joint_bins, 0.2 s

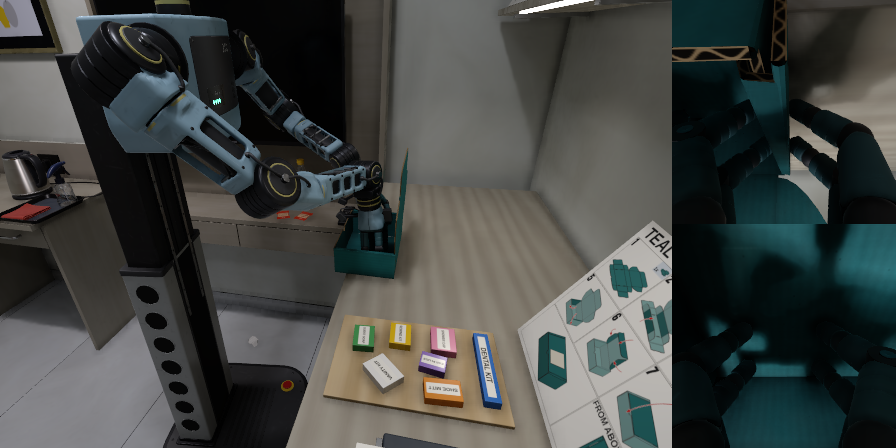R joints 38 -7 -67 59 23 -80 -21, 447 65 871, 17 -2 -99, 15 99 0, 50, tips 19 -33 131, 19 34 131, -19 33 131, -19 -33 131. L joints 14 49 -51 106 19 -50 -46, 469 209 893, 53 -12 -84, 20 98 -1, 18, tips 18 9 130, 19 -25 129, -19 -16 129, -19 11 130. Torso joints 864. Base. Camera 419 -767 1389, -9 88 -46, 100 8 -2

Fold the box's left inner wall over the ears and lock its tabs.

128 128 128 128 128 128 128 126 129 128 127 128 128 128 128 128 128 128 128 128 138 116 125 120 135 102 126 10 128 129 128 128 126 129 128 127 129 128 130 129 128 128 128 128
